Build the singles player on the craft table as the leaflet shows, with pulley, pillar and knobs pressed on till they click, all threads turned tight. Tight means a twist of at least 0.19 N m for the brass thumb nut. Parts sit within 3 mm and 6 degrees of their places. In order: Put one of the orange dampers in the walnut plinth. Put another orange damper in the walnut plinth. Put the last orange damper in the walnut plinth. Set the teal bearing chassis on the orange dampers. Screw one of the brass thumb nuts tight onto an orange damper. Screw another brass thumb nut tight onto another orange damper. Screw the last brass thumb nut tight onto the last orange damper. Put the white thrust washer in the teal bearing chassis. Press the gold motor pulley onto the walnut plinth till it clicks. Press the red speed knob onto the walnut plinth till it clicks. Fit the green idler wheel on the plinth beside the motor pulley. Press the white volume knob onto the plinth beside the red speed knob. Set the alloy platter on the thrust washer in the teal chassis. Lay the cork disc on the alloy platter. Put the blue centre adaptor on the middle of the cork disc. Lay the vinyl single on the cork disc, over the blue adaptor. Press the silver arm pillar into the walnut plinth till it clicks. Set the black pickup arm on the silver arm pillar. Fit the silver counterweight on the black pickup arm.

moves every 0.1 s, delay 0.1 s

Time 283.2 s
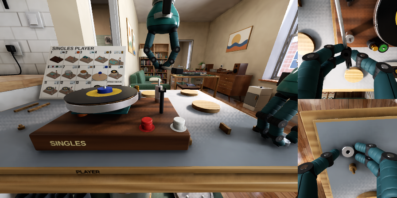C519 R574536296497600500400497500028t500476645i512522646m488522646e632458251 L508498334500600500400500506008t500513645i512487647m488490646e441448302 E500519

L494513495499510493500
L496512497499508494500
L499510499499505496500
L500509500500503498500
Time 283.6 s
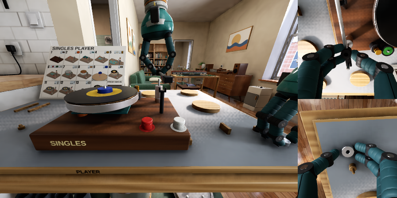C519 R574536296497600500400497500029t500476645i512522646m488522646e632458251 L506503332509600499402509518008t500513645i512487647m488490646e433452302 E500519

L500507500
L500506500
Lt500481491
hold
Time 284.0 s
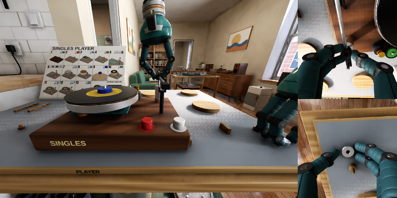C519 R574536296497600500400497500028t500476645i512522646m488522646e632458251 L506506332511599499403511521008t500513645i512487647m488490646e431454302 E500519

hold
L501506500
L500511500
L500511500
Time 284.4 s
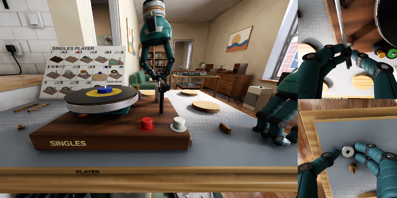C519 R574536296497600500400497500028t500476645i512522646m488522646e632458251 L506508332511599499403511521008t500513645i512487647m488490646e431455302 E500519

L500508500
hold
L500502500
hold
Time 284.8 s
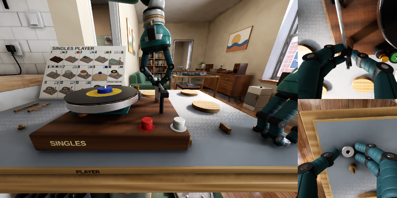C519 R574536296497600500400497500028t500476645i512522646m488522646e632458251 L506511332511599499403511521008t500513645i512487646m488490646e431456303 E500519

hold
R500501499500501500500t500504500i500496500m500496500
hold
Rt500505500m500496500
